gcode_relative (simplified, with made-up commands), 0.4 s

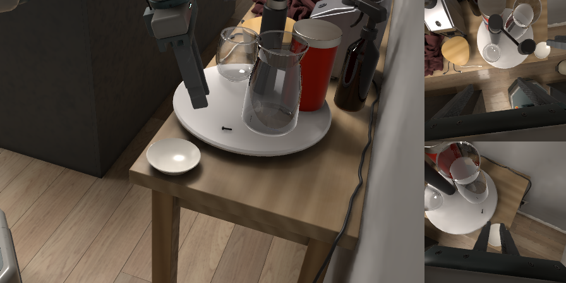R 722 156 139, 29 9 -95, 28 -96 0, 26. L 614 422 272, 0 0 -100, 0 -100 0, 128. Camera 939 -506 587, -22 76 -62, 94 33 7

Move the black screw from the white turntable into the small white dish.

T1 G91 G1 X11.5 Y42.1 Z-38.1 A0.1 B-0.9 C0.7 S25.9
